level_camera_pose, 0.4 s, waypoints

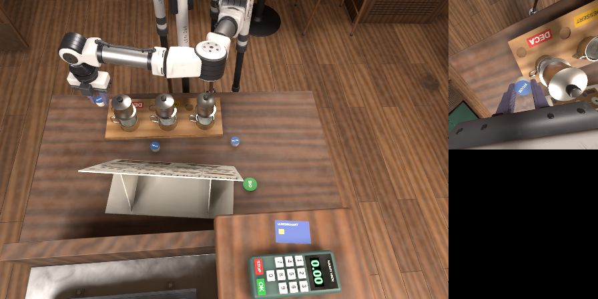R -356 825 581, -1 100 -1, 100 0 -9, 31. Base. Camera 973, 7 89 45, 100 -7 0
R411706395499600499600500491031 B500500500

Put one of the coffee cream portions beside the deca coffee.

R413722407499600500599501517025 B500499500
